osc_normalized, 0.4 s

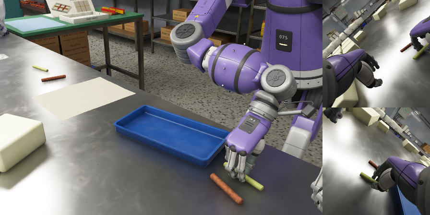R 450 139 17, 1 0 -100, 99 -11 1, 9, tips 15 34 125, 24 58 126, 6 58 125, -10 40 59. L 485 330 94, 1 1 -100, -94 34 -1, 33, tips 15 -23 124, 24 -71 125, 6 -71 125, -10 -40 66. Base. Camera 962 394 466, -62 -64 -46, -72 70 0

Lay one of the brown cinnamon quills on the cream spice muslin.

[-0.019, -0.086, 0.297, -0.002, -0.051, 0.028, 1.00, 0.007, 0.002, 0.000, 0.000, 0.000, 0.000, 0.000, 0.000, 0.000, 0.000, 0.006, -0.007, 0.008, -0.046, -0.003, 0.000, 0.000, 0.007, 0.31, 0.000, 0.000, 0.000, 0.000, 0.000, 0.000, 0.000, 0.000, 0.000, 0.000, 0.000, 0.000, 0.000, 0.000, 0.000]
